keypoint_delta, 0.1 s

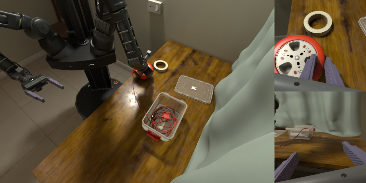R -461 585 422, 89 12 -44, -41 -23 -88, 110. L 84 656 646, 35 81 47, 63 17 -76, 24. Camera 742, 0 80 59, 100 0 0

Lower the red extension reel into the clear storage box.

R500500500500500500500500500 L493471495490497512521506477
